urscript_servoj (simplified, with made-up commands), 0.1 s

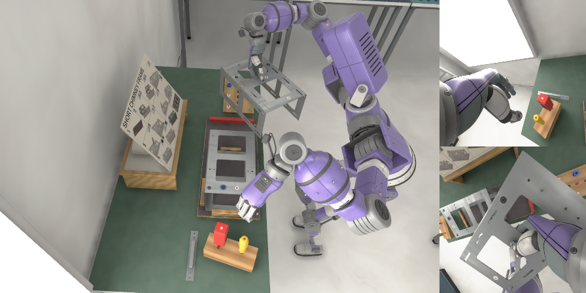R joints -14 131 54 89 151 -90 87, 438 -150 370, -49 79 -37, 28 -25 -92, 0, tips 17 60 116, 22 69 124, 4 67 125, -13 67 121. L joints 151 69 -88 93 68 -106 58, 499 442 392, 0 0 -100, -71 -70 0, 40, tips 15 -19 124, 21 -75 125, 4 -74 126, -13 -75 121. Torso joints 402. Base. Camera 589 882 1211, 1 -62 -78, -100 -5 3
right: servoj([-0.2412, 2.2874, 0.9447, 1.5567, 2.6284, -1.5659, 1.5111])
right: rq_move(255)
right: set_thumb([0.017, 0.060, 0.116])
right: set_index([0.022, 0.069, 0.124])
right: set_middle([0.004, 0.067, 0.125])
right: set_ring([-0.013, 0.067, 0.121])
left: servoj([2.6441, 1.1970, -1.5348, 1.6239, 1.1939, -1.8516, 1.0157])
left: rq_move(149)
left: set_thumb([0.015, -0.019, 0.124])
left: set_index([0.021, -0.075, 0.125])
left: set_middle([0.004, -0.074, 0.126])
left: set_ring([-0.013, -0.075, 0.121])
set_torso([0.402])
set_base([0.000, 0.000, 0.0000])

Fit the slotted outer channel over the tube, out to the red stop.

right: servoj([-0.2365, 2.2855, 0.9444, 1.5544, 2.6259, -1.5716, 1.5105])
right: set_thumb([0.017, 0.079, 0.101])
right: set_index([0.021, 0.044, 0.114])
right: set_middle([0.005, 0.053, 0.119])
right: set_ring([-0.012, 0.062, 0.120])
left: servoj([2.6452, 1.1960, -1.5342, 1.6284, 1.1947, -1.8550, 1.0198])
left: set_middle([0.004, -0.075, 0.126])
set_base([0.000, 0.028, 0.0016])
